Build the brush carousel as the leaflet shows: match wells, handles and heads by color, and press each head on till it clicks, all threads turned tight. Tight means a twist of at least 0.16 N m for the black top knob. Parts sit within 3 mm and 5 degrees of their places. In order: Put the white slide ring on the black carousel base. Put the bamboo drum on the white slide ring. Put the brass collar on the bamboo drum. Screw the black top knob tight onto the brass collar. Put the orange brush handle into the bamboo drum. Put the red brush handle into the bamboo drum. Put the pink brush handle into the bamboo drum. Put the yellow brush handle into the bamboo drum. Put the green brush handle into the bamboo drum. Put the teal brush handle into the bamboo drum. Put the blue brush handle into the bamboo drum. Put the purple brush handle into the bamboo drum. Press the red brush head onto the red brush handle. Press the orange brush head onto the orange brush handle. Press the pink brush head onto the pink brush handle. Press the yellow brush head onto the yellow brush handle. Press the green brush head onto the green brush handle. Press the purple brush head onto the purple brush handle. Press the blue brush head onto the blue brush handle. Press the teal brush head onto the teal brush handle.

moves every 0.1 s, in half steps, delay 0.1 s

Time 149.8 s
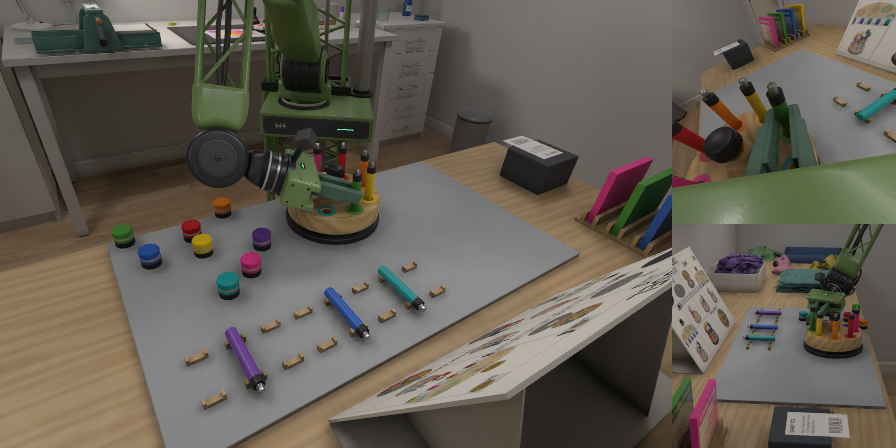C534 R519589400594530513514500401014e467471452

hold
R500500500
hold
R500500500500500500511
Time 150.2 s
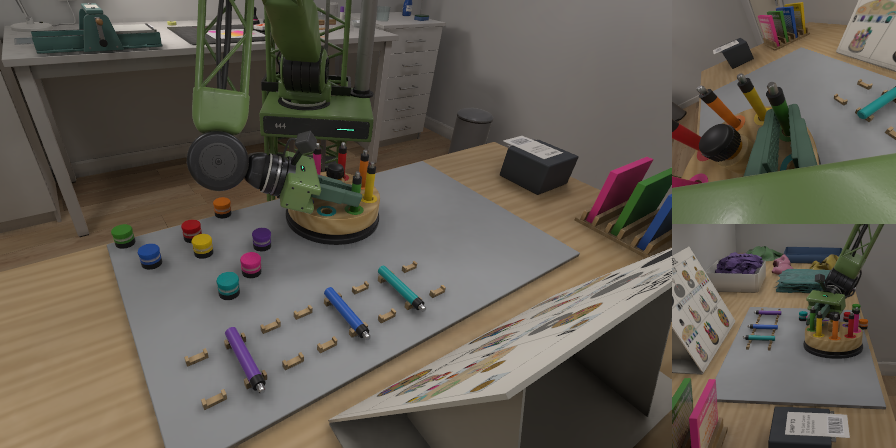C534 R519590400594530513514500401014e467472451

hold
hold
hold
hold
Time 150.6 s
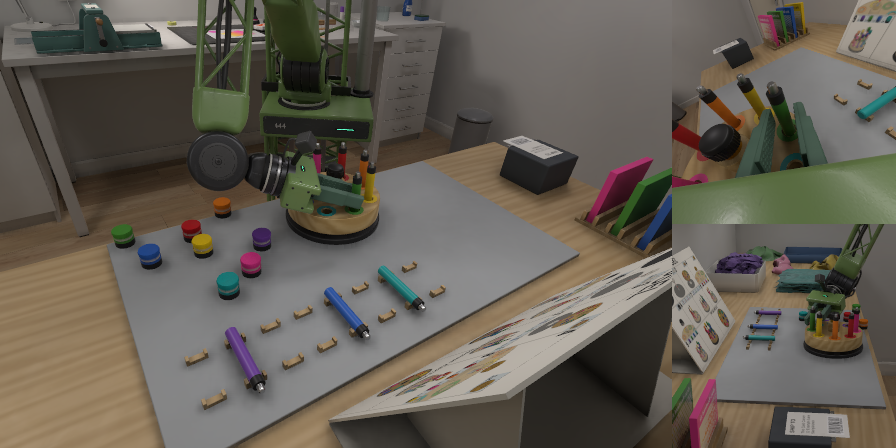C534 R519590400594530513514500401025e466472451

hold
hold
hold
R488482497
R475464495500500502500
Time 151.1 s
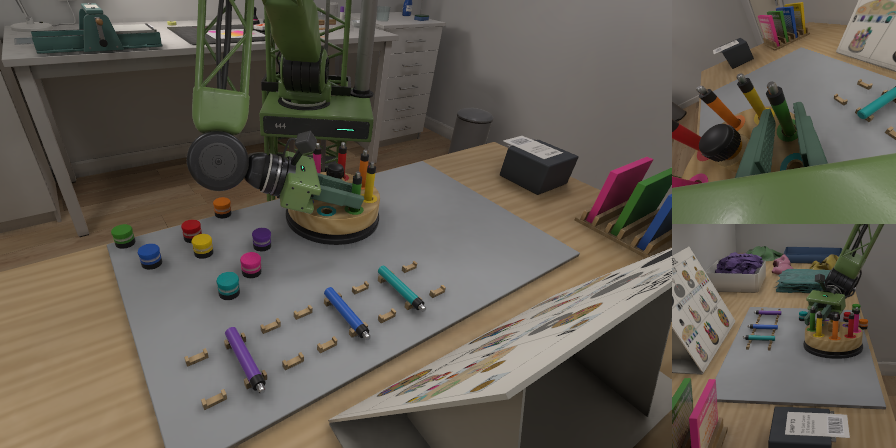C534 R519590400594530513514500401025e467472451

R469456489503504506500
R471462479505508511500
R482480470508512519500
R496500462511516527500
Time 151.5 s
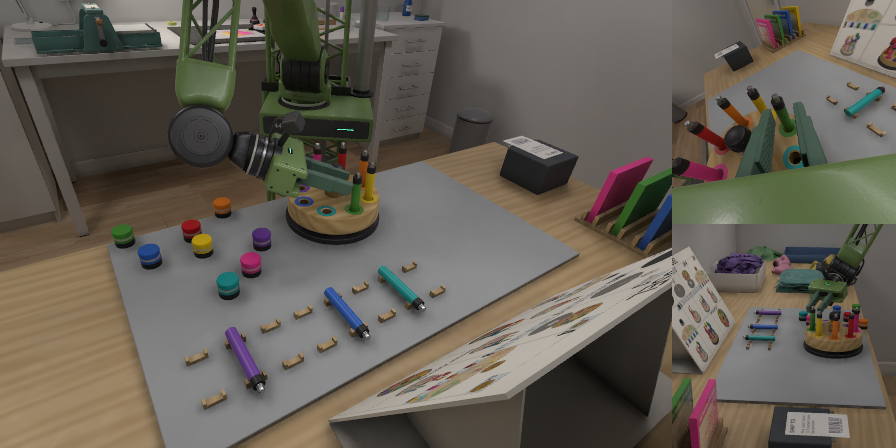C534 R513582397593535511511503401025e464466457

R503508459513518529500
R504506463513518529503
R504510461513518529500
R504510463513516529500
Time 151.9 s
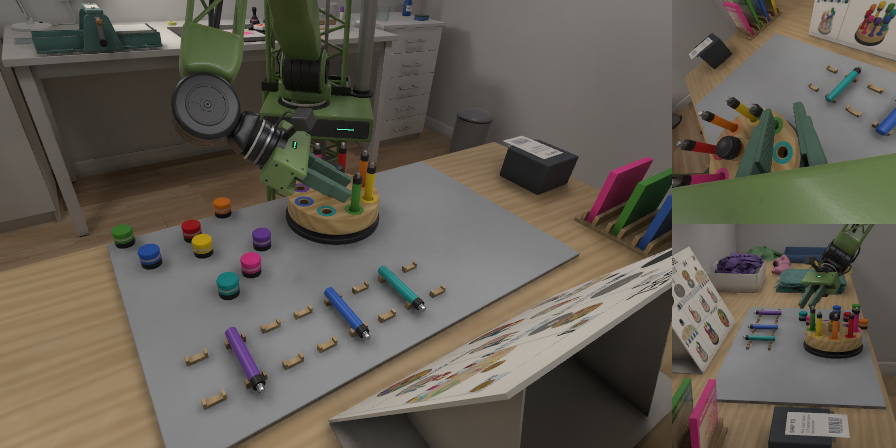C534 R513582389585552504497514401025e468461461

R504510465513516529500
R504510465512518531500
R506514467512518531500
R508516467513518529500
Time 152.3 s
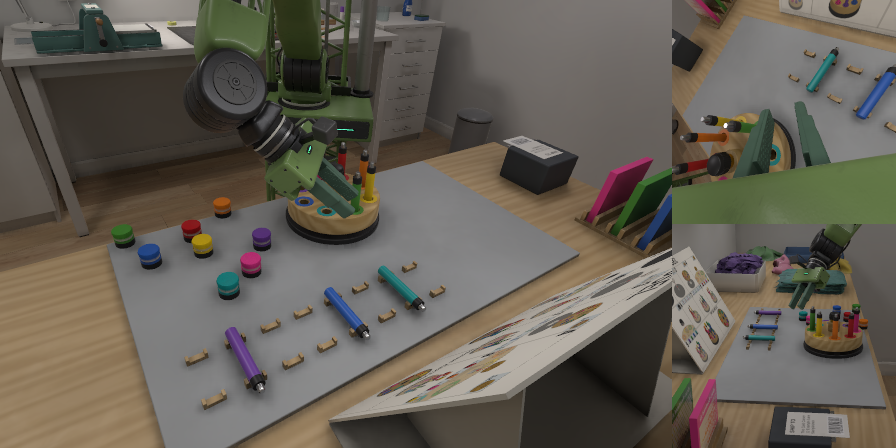C534 R513584382574567501483521404028e474459462

R511520469513516529500
R511518471511516529500
R511516473511518529500
R513516474514518531503
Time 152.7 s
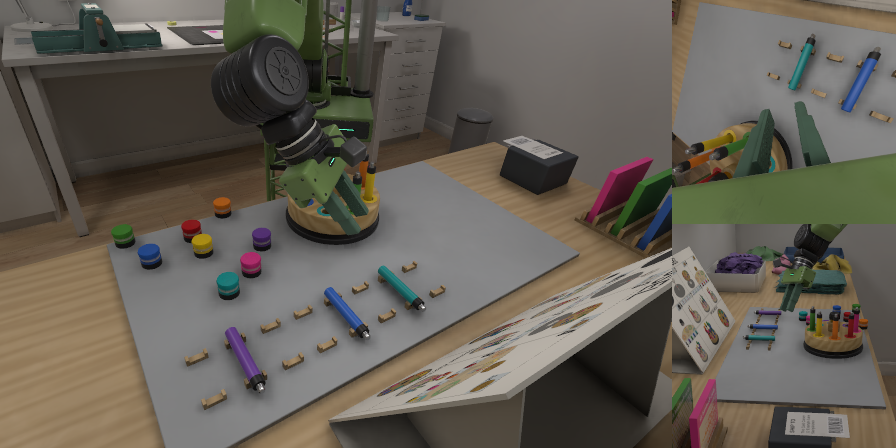C534 R516588374555584500463525410028e482460461

R515516476514516531500
R517516476513516529500
R518516478513518529500
R520516480511518529500
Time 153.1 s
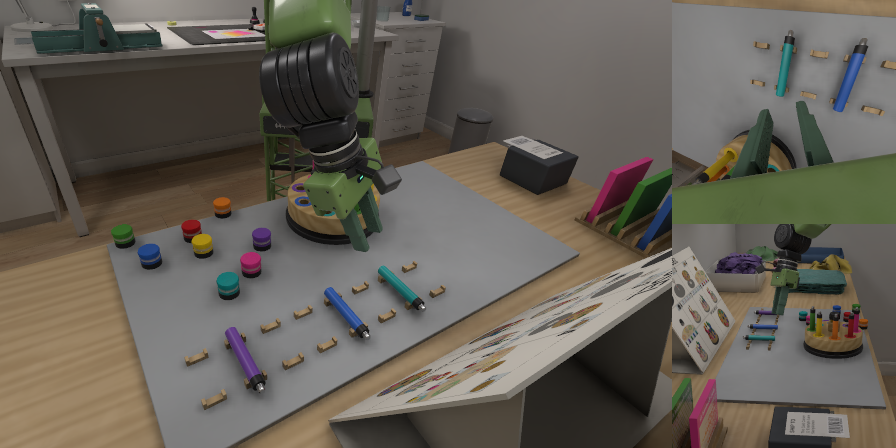C534 R519592368535594504446523419031e491463458

R522512481511516529500
R522512481513516529500
R524516483513518529500
R526514483514518531503
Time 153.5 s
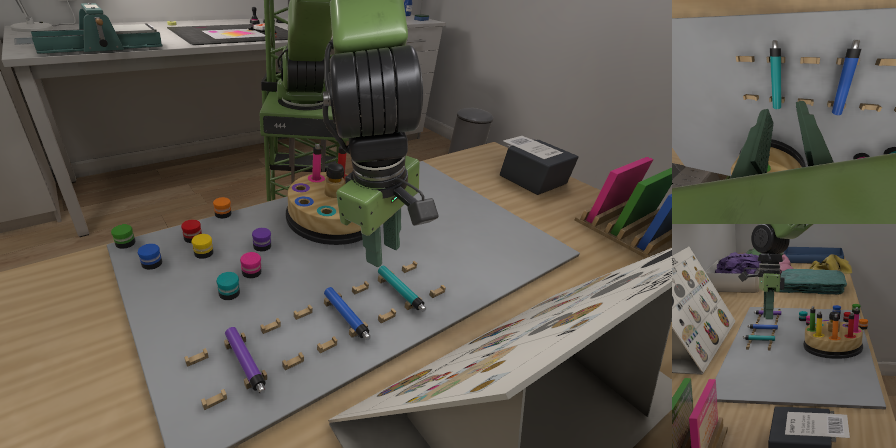C534 R524595364515598510432518429031e501470453

R526512485514516531500
R526512485513516529500
R525510487511516527500
R521514490511514523500
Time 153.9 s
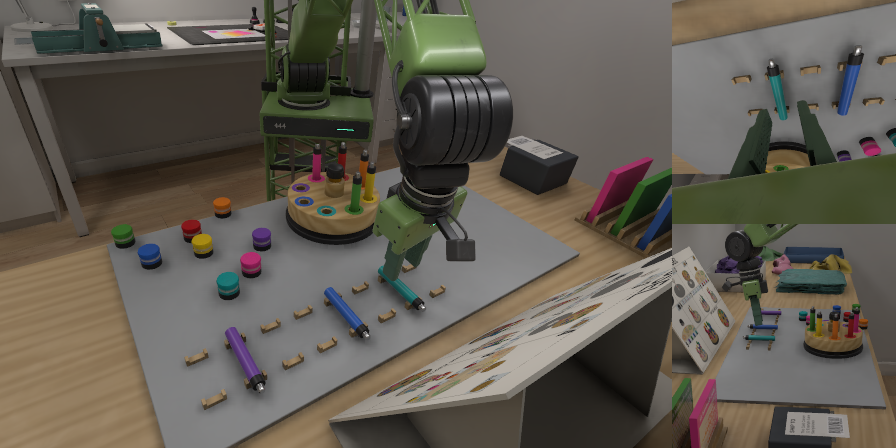C534 R529597360494598520420508441034e512480447

R514518496508508515500
R504522502503504508500
R498516504
R498508502500500502500
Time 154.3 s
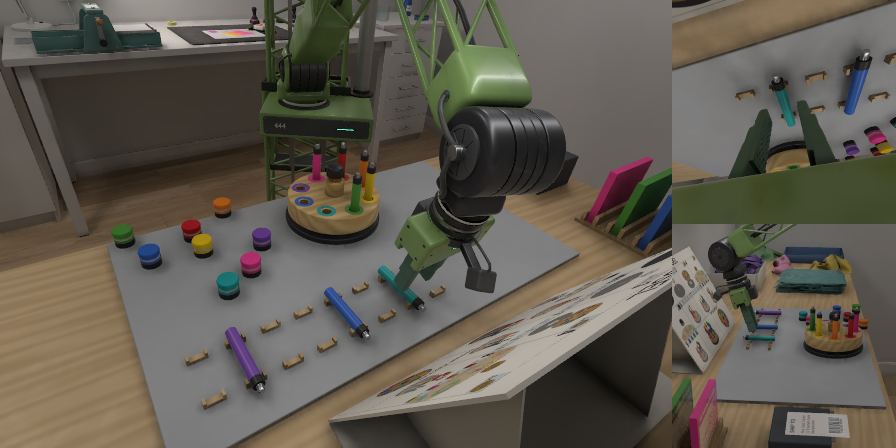C534 R532601359484595526415500447034e518488443

hold
hold
R500500500
hold
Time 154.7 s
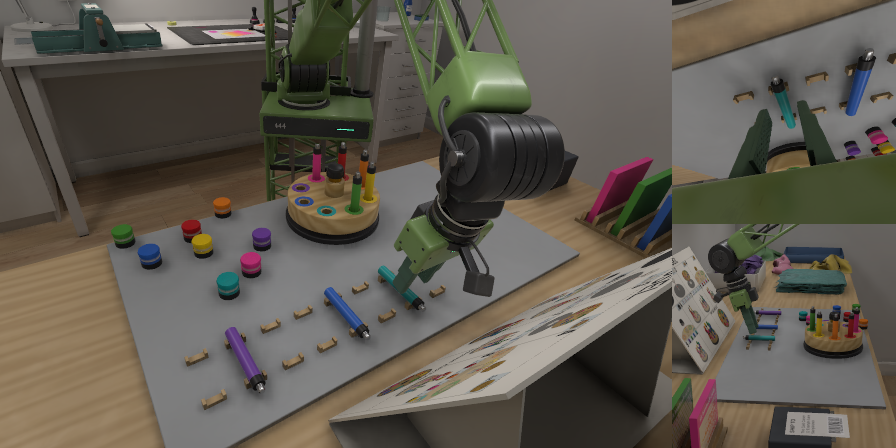C534 R532602359483595526415500447034e518489442

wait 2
R496518504500500500497
R493534511500500500494
R493538511
R495532509
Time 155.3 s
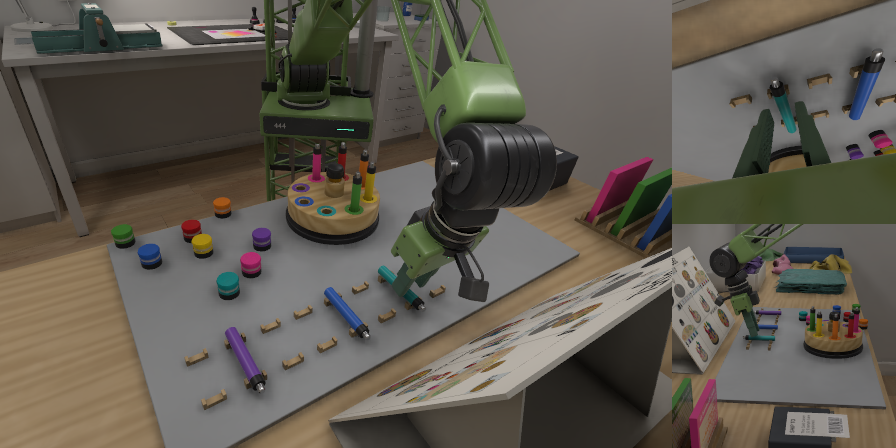C534 R532605360483595526415500447029e518489442

R496520504
hold
hold
R500500500500500500472
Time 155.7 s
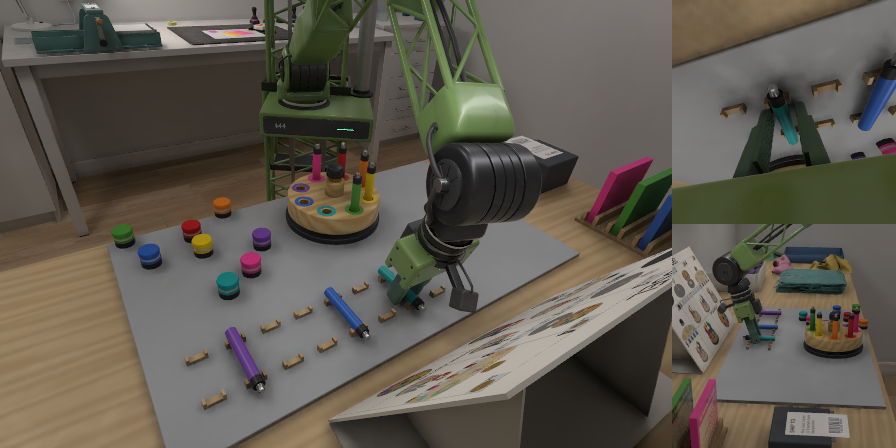C534 R531611362483595526415500447028e518491441

hold
hold
hold
hold
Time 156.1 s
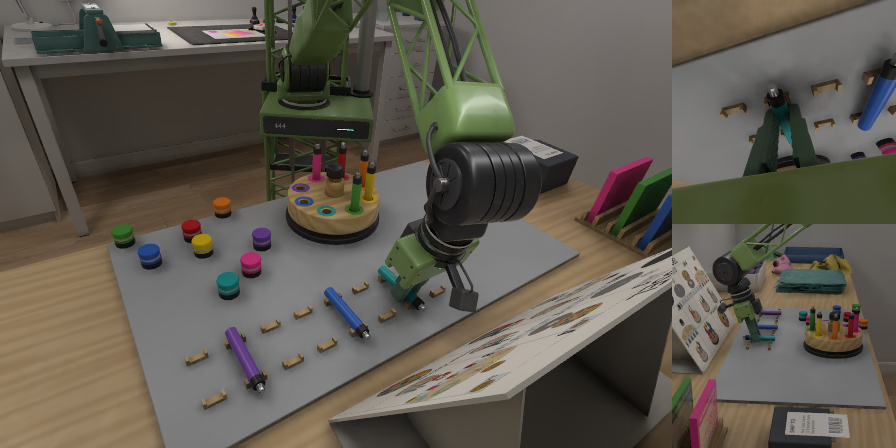C534 R531611362483595526415500447015e518491441

hold
hold
hold
R498476500
R496454502498498496500
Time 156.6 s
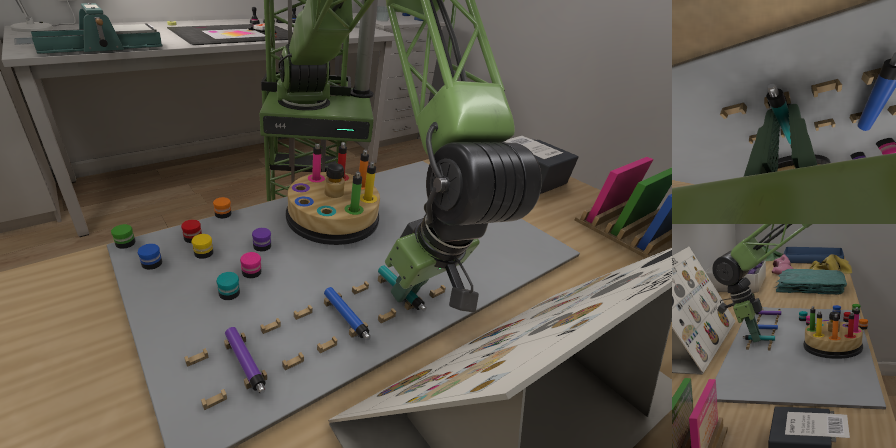C534 R531610362483595526415500447014e518491441

R491452511488496487500
R486468520480496480500
R483472524475494477500
R482474522473494475500
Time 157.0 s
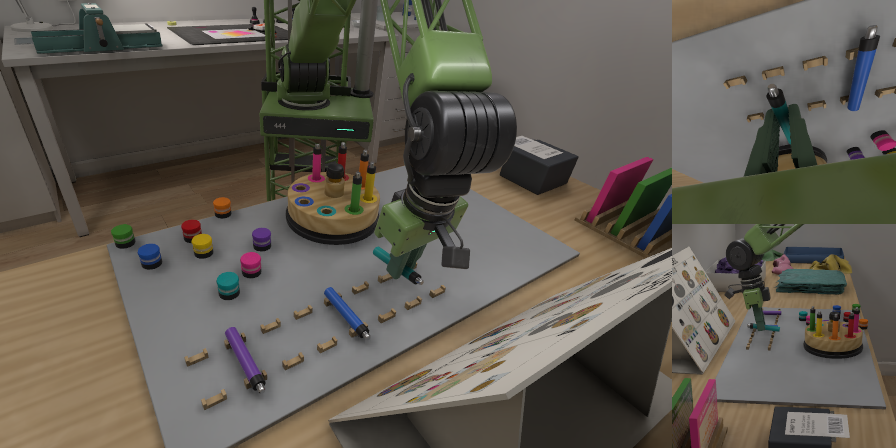C534 R528601365493599515417503444014e513479448

R480476522473494475500
R481474524473494475500
R483474524473494475500
R482474522473494475500
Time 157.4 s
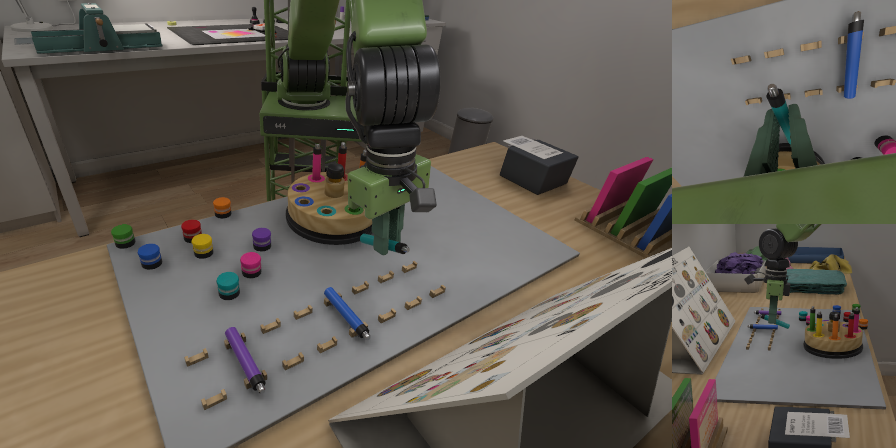C534 R524596370512599494421506439014e504462461

R484474522475494475500
R482474522477494478500
R484478520480494480500
R486480518482494482500
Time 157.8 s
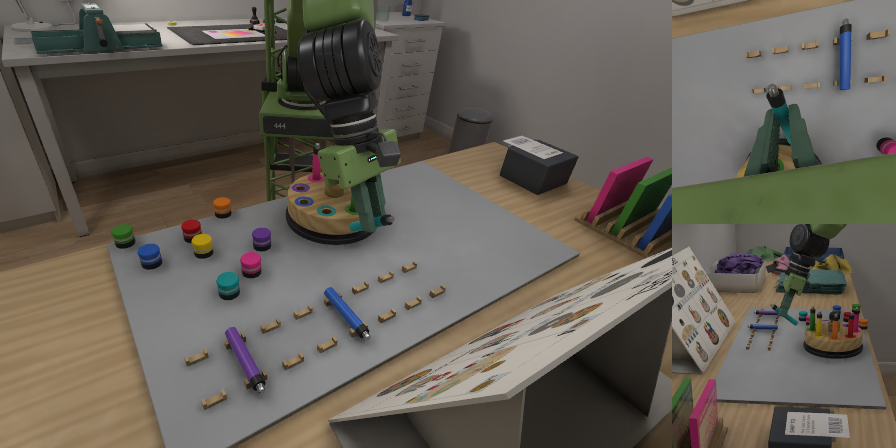C534 R521590375529593477425507435014e495452471

R488480515482496482500
R488478515482496482500
R488480517482494482500
R486480518480494482500
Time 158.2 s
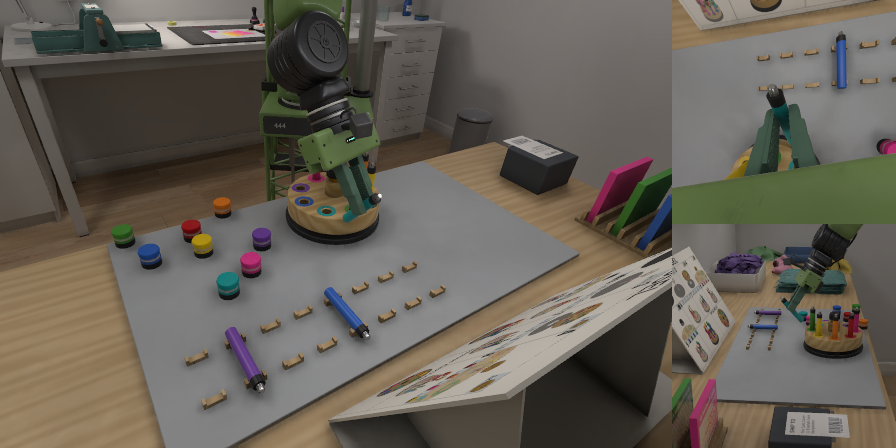C534 R518586378541585467428508431014e488447476

R484478520480494480500
R484480522477494478500
R483482524475494477500
R481482526475494477500
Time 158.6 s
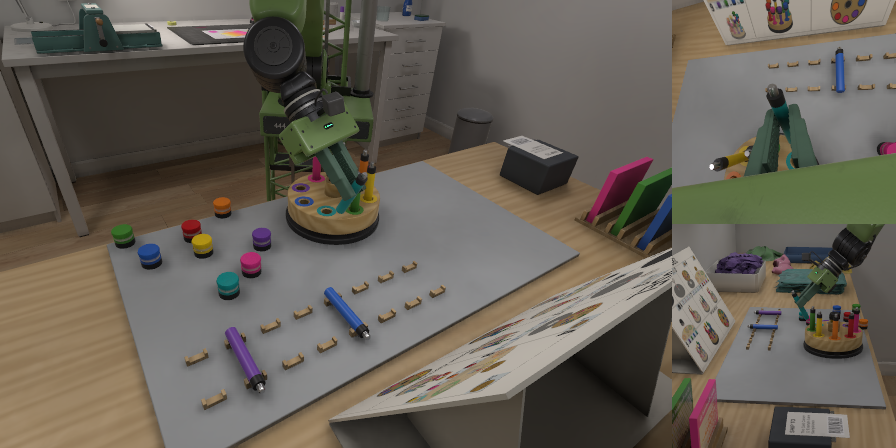C534 R514581383556570455432507427014e481444480

R481486526473494475500
R479490527473492475500
R479490529473492475500
R481492528475492477500
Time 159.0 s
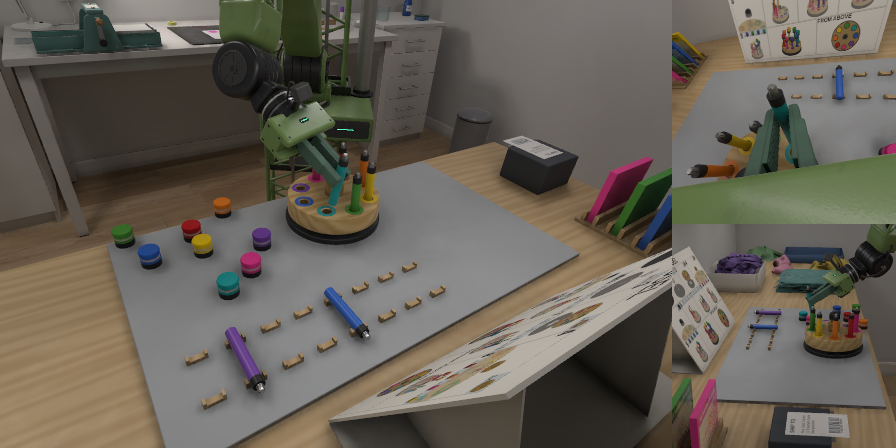C534 R509578389569548446437503423014e473445479

R484496522480494480500
R489508513488496487500
R497516506493498493500
R500512502
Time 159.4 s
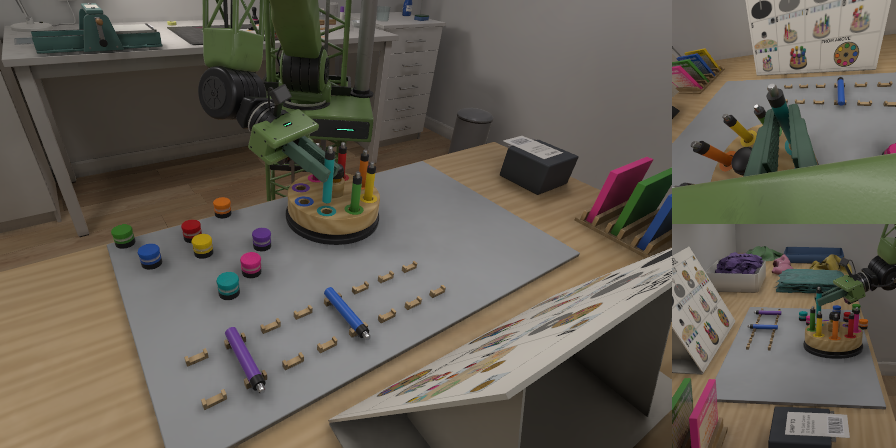C534 R506579393575532443439500421014e465450473

R500506502
hold
hold
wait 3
R500510500
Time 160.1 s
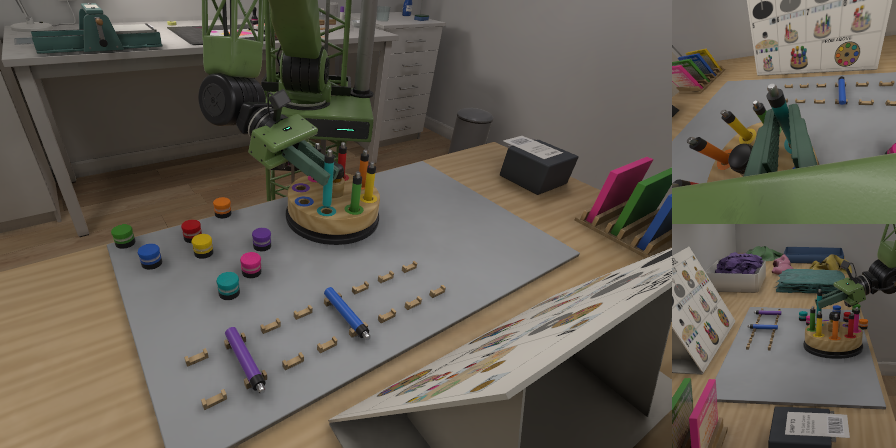C534 R506580394576531443440500420014e465452471

R500518500
R500520498
R500518500
R500520500
